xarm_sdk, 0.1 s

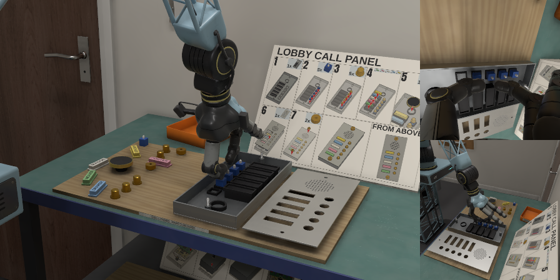R 636 -263 57, 31 0 -95, 95 -1 31, 16, tips 0 -21 158, 30 124 157, 0 18 160, -30 121 161. Camera -432 -747 557, 84 41 -35, 44 -90 1
arm.set_servo_cartesian([636.1, -263.4, 56.7, 162.2, 0.0, 89.2])
arm.set_gripper_position(90)
arm.move_thumb(0.0, -21.0, 158.0)
arm.move_index(30.3, 124.3, 157.4)
arm.move_middle(0.0, 18.5, 160.4)
arm.move_ring(-30.3, 120.9, 160.5)

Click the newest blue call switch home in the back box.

arm.set_servo_cartesian([649.3, -262.0, 55.5, 162.7, 0.1, 89.1])
arm.set_gripper_position(91)
arm.move_thumb(0.0, -20.9, 158.1)
arm.move_index(30.3, 124.7, 157.0)
arm.move_middle(0.0, 19.4, 160.3)
arm.move_ring(-30.3, 124.9, 156.5)
